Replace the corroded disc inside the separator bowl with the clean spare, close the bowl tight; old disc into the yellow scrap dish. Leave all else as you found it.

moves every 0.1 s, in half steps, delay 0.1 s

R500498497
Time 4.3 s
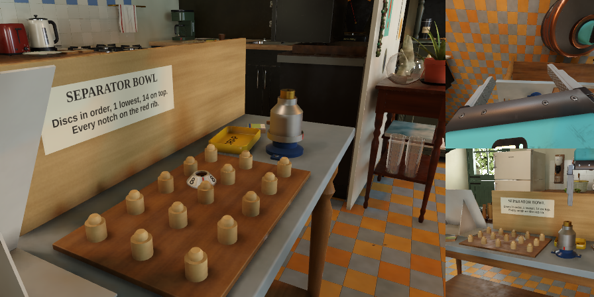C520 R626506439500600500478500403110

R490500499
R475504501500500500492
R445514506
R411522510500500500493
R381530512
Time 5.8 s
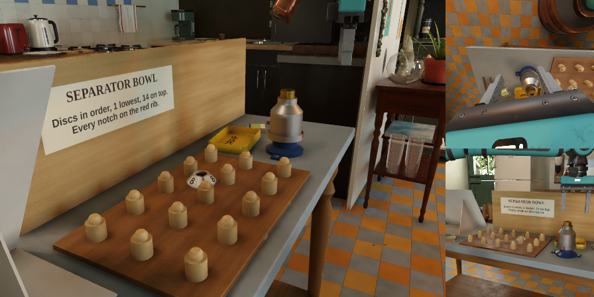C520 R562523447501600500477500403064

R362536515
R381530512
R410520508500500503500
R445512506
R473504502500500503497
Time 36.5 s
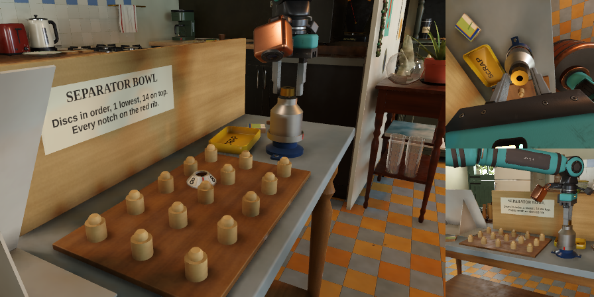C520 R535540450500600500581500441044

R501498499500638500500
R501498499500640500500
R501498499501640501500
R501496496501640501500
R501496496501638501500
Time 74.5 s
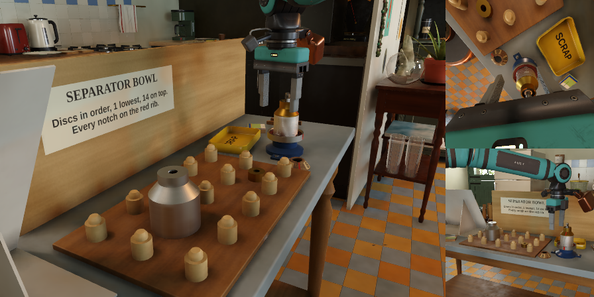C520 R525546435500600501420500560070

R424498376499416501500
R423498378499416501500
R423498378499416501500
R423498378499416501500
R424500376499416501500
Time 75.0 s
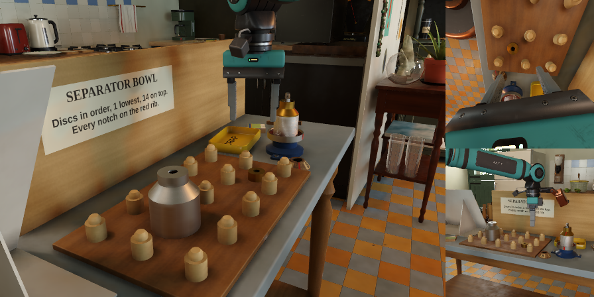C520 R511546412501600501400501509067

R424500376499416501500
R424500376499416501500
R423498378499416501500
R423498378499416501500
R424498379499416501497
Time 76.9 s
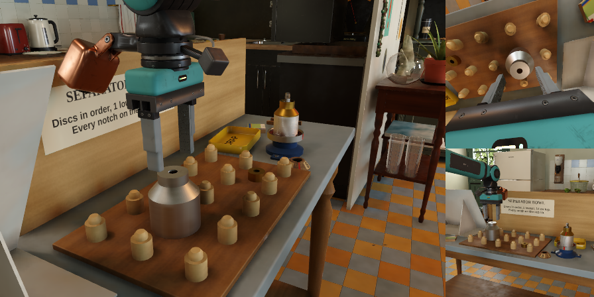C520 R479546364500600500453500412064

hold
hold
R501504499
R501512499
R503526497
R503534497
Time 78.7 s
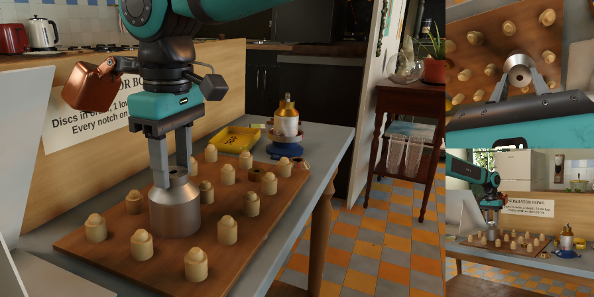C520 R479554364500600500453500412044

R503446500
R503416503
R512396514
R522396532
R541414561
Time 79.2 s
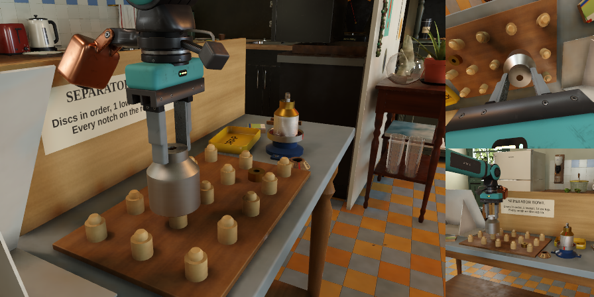C520 R480543365500600500453500412044

R559436586
R569452604
R575462612
R578464615
R580466617
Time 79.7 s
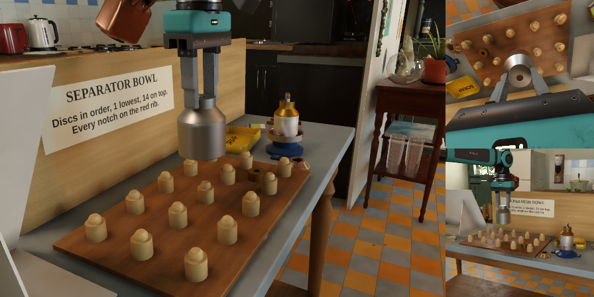C520 R491529382500600500453500412044

R581466618
R580466619
R580466617
R578466618
R578470618
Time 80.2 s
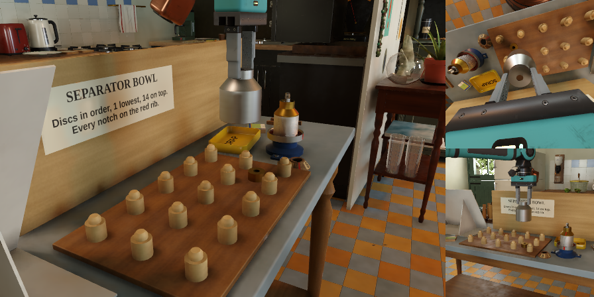C520 R507522407500600500453500412044

R580472619
R581478618
R580482617
R578488615
R574494608
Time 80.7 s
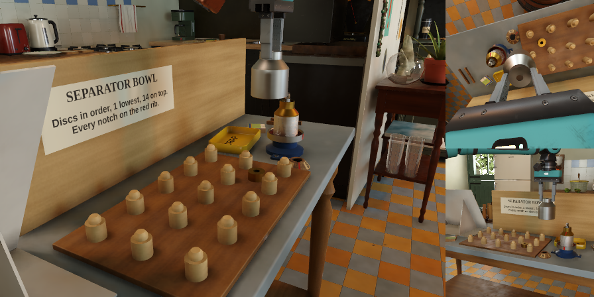C520 R524517432500600500453500412044

R559496586
R541498561
R524496533
R512498514
hold
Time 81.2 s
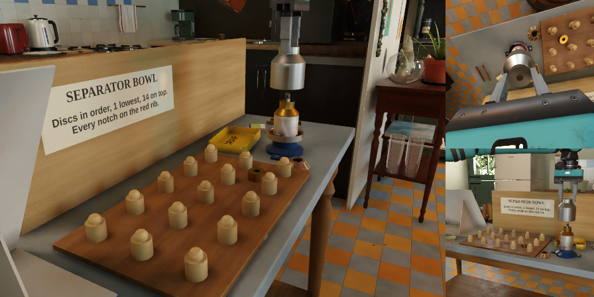C520 R535517449500600500453500412044

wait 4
R501496496
hold
hold
R503508497
R503524497
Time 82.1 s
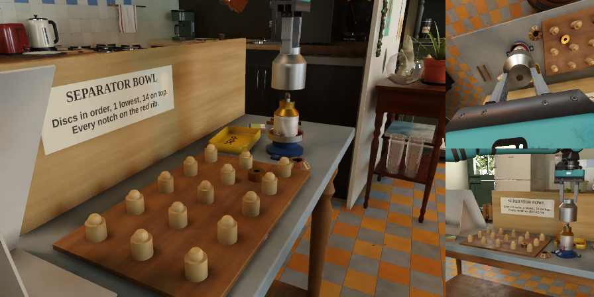C520 R535517449500600500453500412044

R503550497
R500574497
R500592497
R500596497
R503584497501500501500
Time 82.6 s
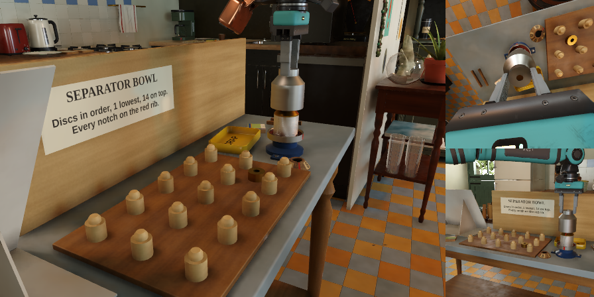C520 R535533449500600500453500412044

R503564497
R503544497
R501532499
R501520499
R500512497
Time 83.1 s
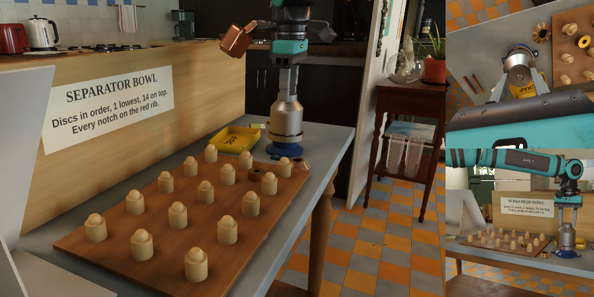C520 R535544449500600500453500412044

R500504497
hold
hold
hold
R501496499499500501518
hold
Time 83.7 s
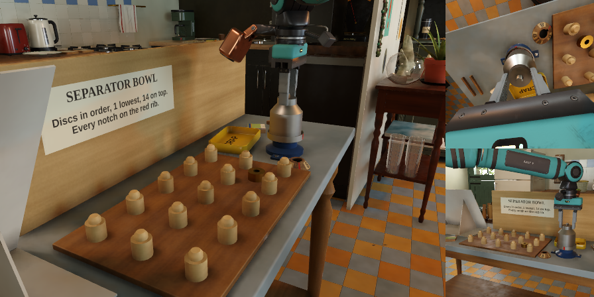C520 R535545449500600501453500412044

hold
R503498497
R503490497
R501474496
R495454485501494499500
R486438465501484499500
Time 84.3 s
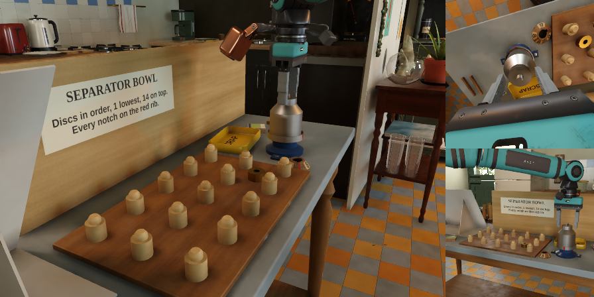C520 R535544449499600500453500412062

R473446439500470500495
R461472413500454500500
R452508397500444500497
R449542388500438500500
R449566388500436500497
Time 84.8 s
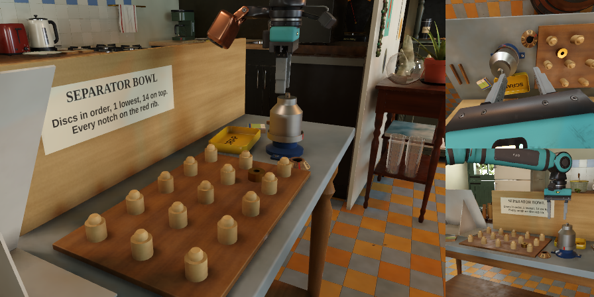C520 R529536437500600500475501403056

R450582390499434501500
R450588392499434501500
R453588395499438501500
R459578409499446501500
R470558430499458501500
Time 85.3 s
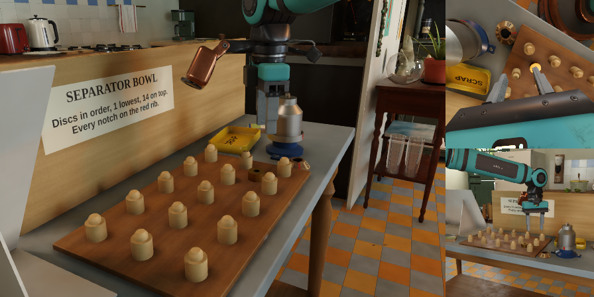C520 R518553414500600501522500402053

R480536454499474501497
R491516475
hold
R500500497500498500500
hold
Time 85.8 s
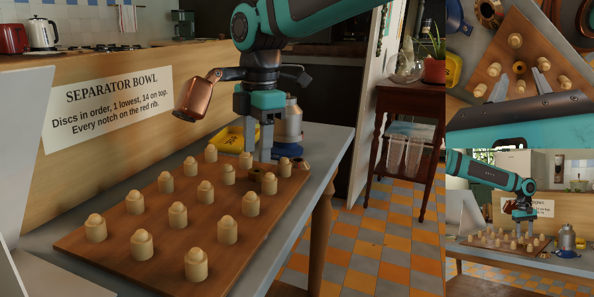C520 R513561405500600500541500409050

hold
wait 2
R501502499
R501510499
R501524499
R503536497
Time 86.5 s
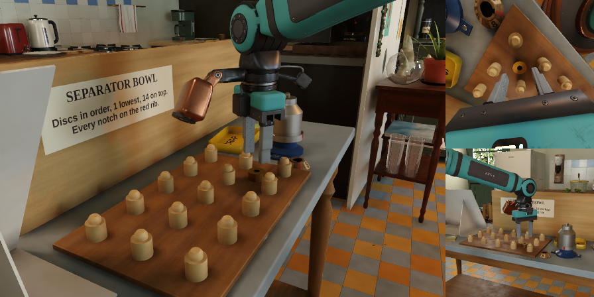C520 R513562405500600500541500409050

R504544498500502500500
R504544498
R503536500
R501524499
R501512499
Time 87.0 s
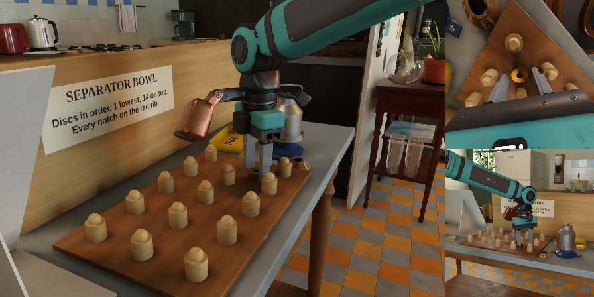C520 R514571405500600500540500408050

R503504497501500501460
R501500499501500501460
R501498499500500500460
R500498497500500500490
R500496497500500500490
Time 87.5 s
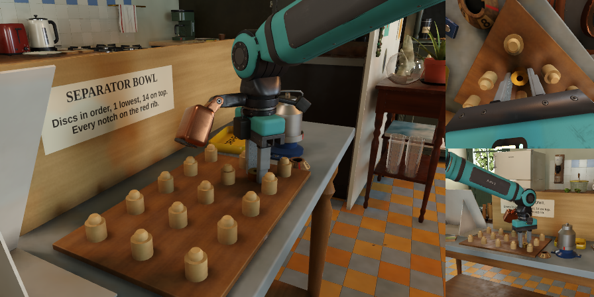C520 R514572405500600500540500408033

R501490499500500500490
R501480499
R503450500500498500500
R504422504500494500500
R513400521501482501500
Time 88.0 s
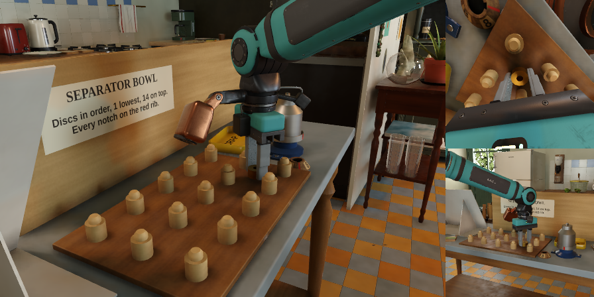C520 R514570405500600500540500409032

R524396542500466500500
R536402567500448500500
R543410585500432500500
R551418598501424499500
R551422603501420499500
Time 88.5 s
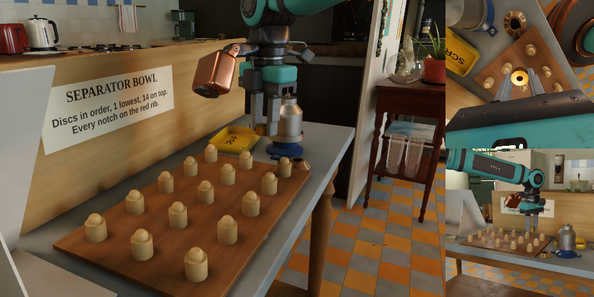C520 R520548417499600500568501427032

R554432606501418499500
R554444606501418499500
R554462606501420499500
R551478600501426499500
R542492581501440499500
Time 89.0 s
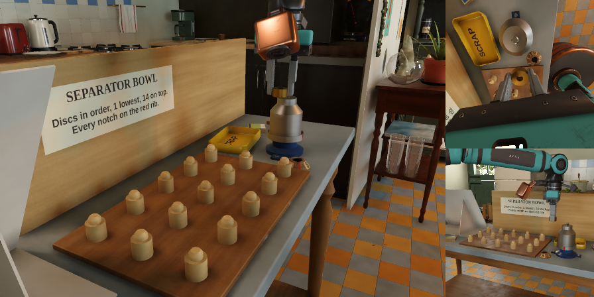C520 R529537437499600500596501472032

R530500559501458499500
R516502532501476499500
hold
hold
hold
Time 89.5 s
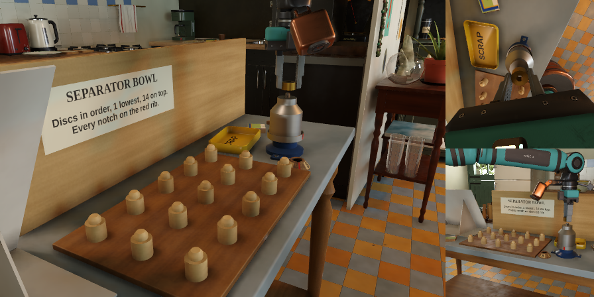C520 R535537449500600499600500501032

hold
R501500499
R501504499
R501510499
R500514497503506500500
R500512497503534500500
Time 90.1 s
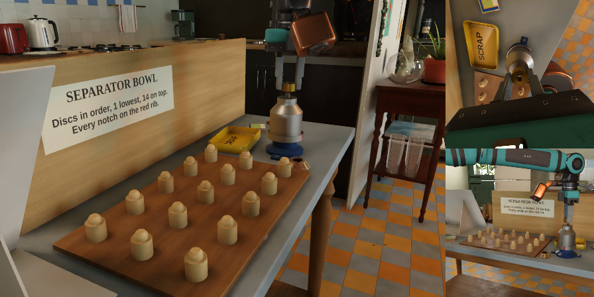C520 R535538450500600500600500502032

R501508496500566500500
R503504497500600500500
R503500497499622501500
R501500496499634501500
R500500497500640503500
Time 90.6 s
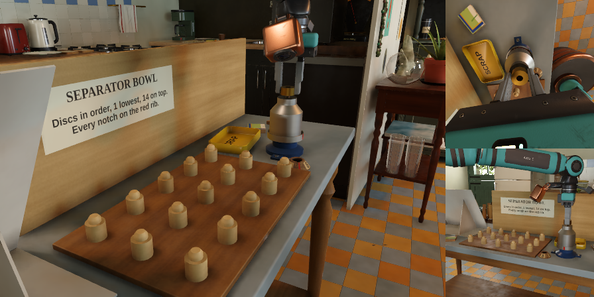C520 R535540450500600501589500454032

R500500497500642503500
R500500497500642503500
R500502497500642503500
R501502499500642503500
R501502499500642503500
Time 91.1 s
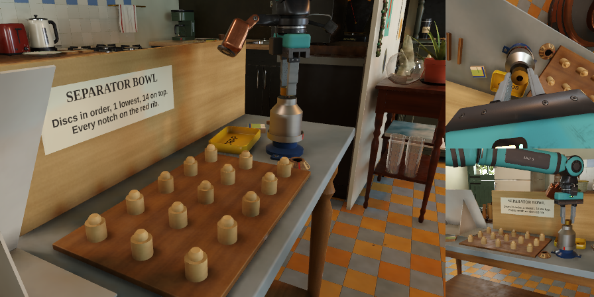C520 R535540450500600500496500400032

R501502499501642501500
R501502499501642501500
R501502499501640501500
R501502499501640501500
R501502499501642501500
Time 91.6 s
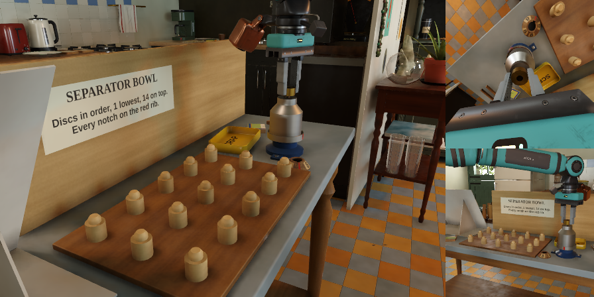C520 R535540450500600500412500452032

R501502499501642501500
R501502499501642501500
R501502499501642501500
R501502499501642501500
R501502499501642501500
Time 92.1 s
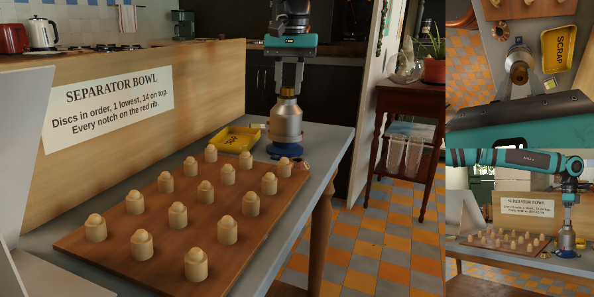C520 R535540450500600500414500551032

R501502499501642501500
R501502499500642500500
R501502499500642500500
R503502497500642500500
R503502497501640501500
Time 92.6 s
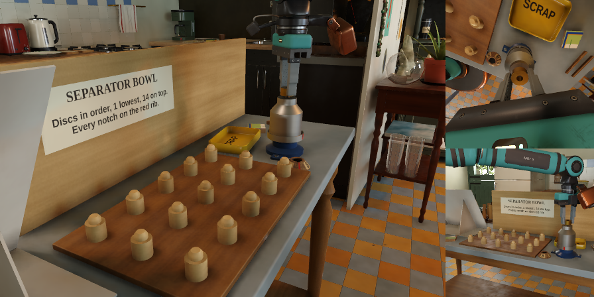C520 R535540450500600500499500600032

R503502497500636503500
R503502497500628503500
R503502497499604501500
R503502497500576500500
R503502497500544500500
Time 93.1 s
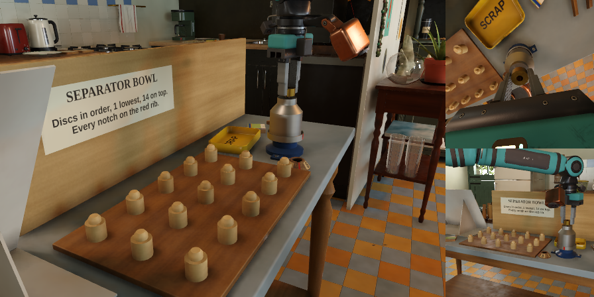C520 R535540450500600501574500567032

hold
hold
hold
hold
R503502497500500500512
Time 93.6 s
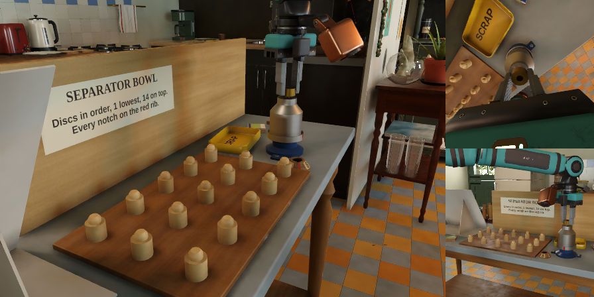C520 R535540450500600501586500551032

hold
hold
hold
R500498497500496500500
R500498497500484500500
R500498497500464500500
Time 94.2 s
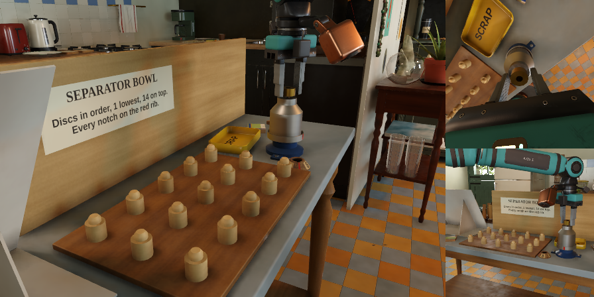C520 R535541449500600501586500551044

R501496499500430500500
R501496499500398500500
R501496499500376500500
R501498499500366500500
R503496497501362499500
